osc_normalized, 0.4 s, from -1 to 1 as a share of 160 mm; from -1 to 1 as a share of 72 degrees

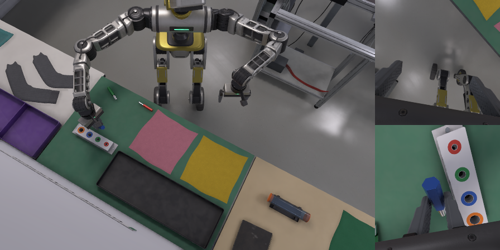R 540 -416 85, 8 10 -99, 81 -58 0, 22. L 453 244 195, 0 0 -100, 0 -100 0, 110. Base. Camera 1050 -33 1382, -37 4 -93, 2 100 4

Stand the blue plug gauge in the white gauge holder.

[0.049, -0.125, 0.071, 0.173, -0.129, -0.047, 1.00, 0.000, 0.000, 0.000, 0.000, 0.000, 0.000, -1.00, 0.000, 0.000, 0.000]
